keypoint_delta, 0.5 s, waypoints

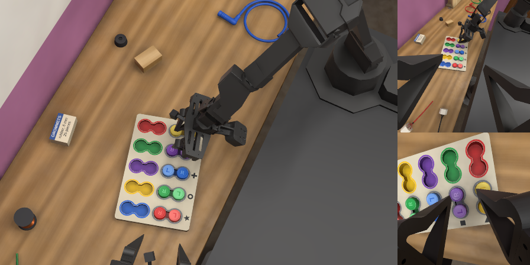R 0 1438 568, -42 91 4, 13 1 99, 41. L -30 1189 259, 13 58 80, 97 9 -22, 66. Camera 2234, 3 93 38, 100 -3 0

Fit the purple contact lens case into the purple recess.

R496527487499498498493497499 L500500500501500500501500500
